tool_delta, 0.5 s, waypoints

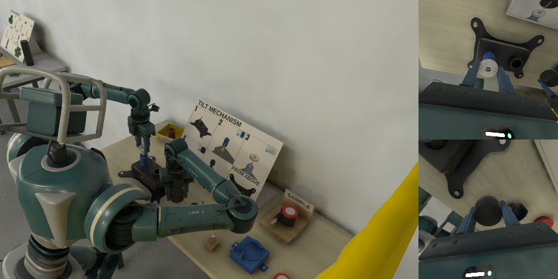R -76 868 860, 0 100 0, 96 0 27, 51. L -220 792 1038, -1 100 0, 71 0 -71, 41. Base. Camera 926, 3 58 81, 100 -5 0

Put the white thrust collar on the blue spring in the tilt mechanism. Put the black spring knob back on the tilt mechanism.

R500500499500500500490 L501501508500500500490 B500500500
